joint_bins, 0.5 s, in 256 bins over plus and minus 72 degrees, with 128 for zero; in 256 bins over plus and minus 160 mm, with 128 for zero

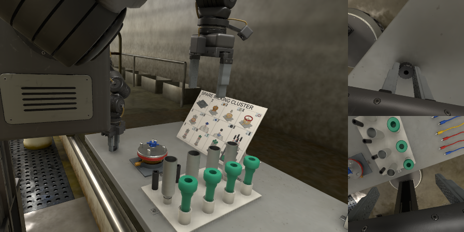R joints 141 13 -119 130 -46 29 -154, 373 -102 380, 0 0 -100, 0 -100 0, 110. L joints 69 69 -122 126 -48 -35 84, 255 408 8, 0 0 -100, 79 62 0, 26. Torso joints 821. Base. Camera 63 -543 460, 44 85 -29, 89 -44 7

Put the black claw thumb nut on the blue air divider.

128 128 128 128 128 129 127 255 148 119 129 144 102 135 162 38 127 128 128 128
